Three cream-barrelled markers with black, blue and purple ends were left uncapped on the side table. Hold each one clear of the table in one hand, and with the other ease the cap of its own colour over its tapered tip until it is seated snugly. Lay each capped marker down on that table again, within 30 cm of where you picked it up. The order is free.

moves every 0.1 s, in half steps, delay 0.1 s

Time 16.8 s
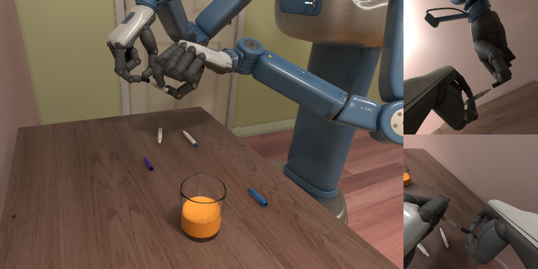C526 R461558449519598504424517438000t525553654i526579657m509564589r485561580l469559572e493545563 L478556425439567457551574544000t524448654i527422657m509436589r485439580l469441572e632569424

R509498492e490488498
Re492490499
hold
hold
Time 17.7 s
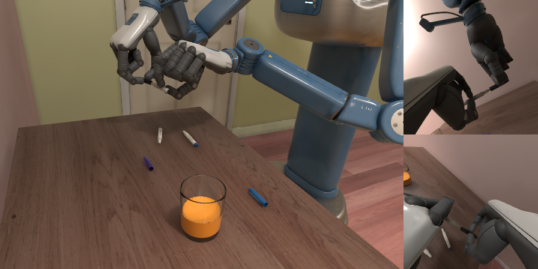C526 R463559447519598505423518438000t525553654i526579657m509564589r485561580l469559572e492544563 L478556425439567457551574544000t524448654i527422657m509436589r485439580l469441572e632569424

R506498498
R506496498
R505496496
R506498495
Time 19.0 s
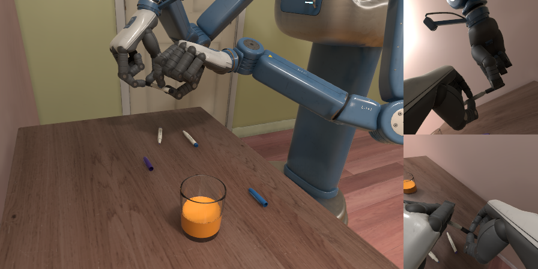C526 R465560443527596496424518437000t525554654i526579657m509563591r485560581l469559573e495547563 L478556425439567457551574544000t525448654i526423656m509436590r485440581l469441573e632569424

R509500492m500500499e489494506 Ll500500499
R510494490497500500500e484486503 Li504519488
R512496490e487486500
R512496490e493492495
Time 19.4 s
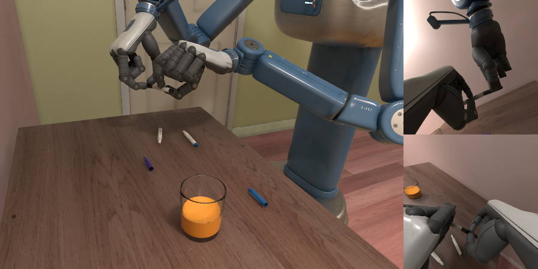C526 R466560441531595491425519436000t524554653i526579657m509564589r486561580l469559572e494547565 L478556425439567457551574544000t524447654i526423657m509436589r486439580l469441572e632569424

R514494489
R516494487
R517494486
hold
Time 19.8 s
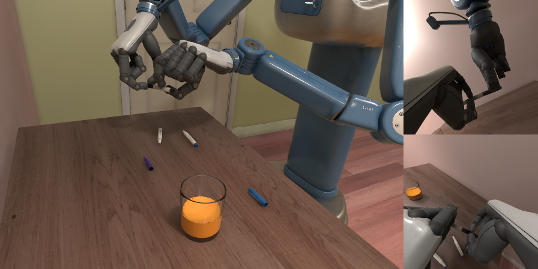C526 R468560439532594490425519437000t523554653i526579657m509564589r486561580l469559572e493546564 L479556424439567457551574544000t522447654i526423657m509436589r486439580l469441572e633569423

R512494493
hold
hold
R504498499
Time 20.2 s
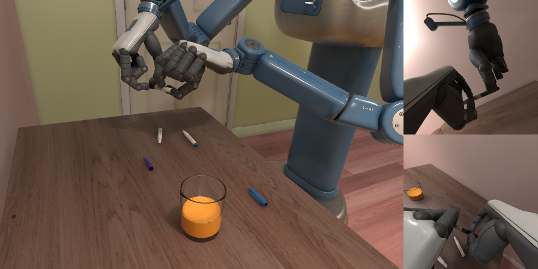C526 R469560438532594490425519436000t523554653i526579657m509564589r486561580l469559572e493546563 L478556425439567457551574544000t524447654i526422658m509436589r486439580l469441572e633569423

R503498503
R499498506
R498498507
R496498508
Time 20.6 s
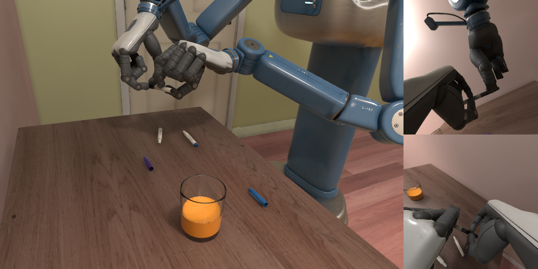C526 R468560439532594490425518436000t523554654i526579657m509564589r486561580l469559572e493546564 L478556425439567457551574544000t525447654i527422658m509436589r486439580l469441572e633569423

R495498509
hold
hold
hold
Rt503514494i504483489m500500499r500501499 Lt502490495i502511494
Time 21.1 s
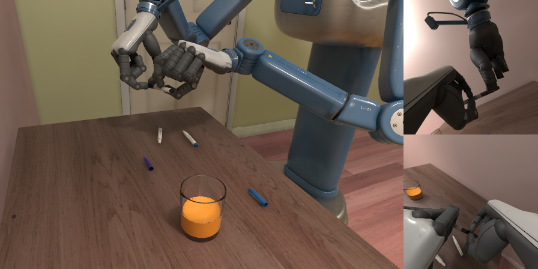C526 R467560440531594490425518436000t524554654i526578657m509564589r486561580l469559572e493546565 L478556426439567457551574543000t525447654i527422658m509436589r486439580l469441572e632569424

Rt502511496i503485491 L501498502t500500499i500501500
Rt502509497i503487492 L500498503t500501500i500499500
Rt501507498i502489493 L500498503t500501500
Rt501506498i502490493 L500498503t500501500i500498500
